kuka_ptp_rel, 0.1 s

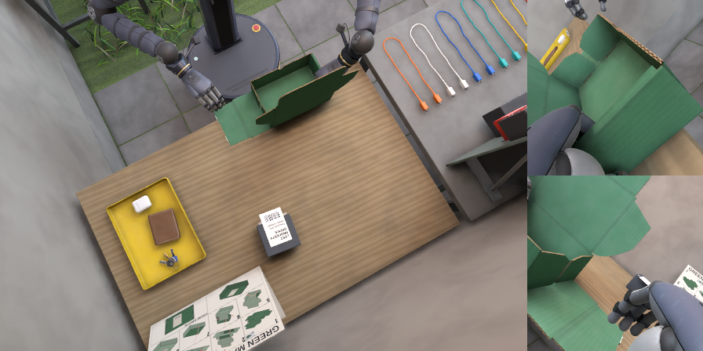R joints -21 41 -1 131 24 -34 15, 451 -242 61, 48 15 -87, 82 27 50, 47, tips 15 16 124, 22 77 126, 4 77 125, -12 78 121, -28 80 109. L joints 67 40 -84 76 111 -53 -76, 576 138 18, 16 -6 -99, 7 100 -5, 4, tips 13 -37 124, 20 -56 125, 4 -57 124, -13 -57 121, -28 -56 110. Torso joints 676. Base. Camera 927 -303 1174, -14 7 -99, 48 88 0

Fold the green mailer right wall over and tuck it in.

R: PTP_REL {A1 0.15, A2 0.32, A3 -1.46, A4 -2.42, A5 0.36, A6 2.52, A7 -1.02}
R: GRIP(46.6)
L: PTP_REL {A1 -0.02, A2 0.06, A3 0.01, A4 0.05, A5 0.01, A6 0.01, A7 -0.02}
L: GRIP(0.0)
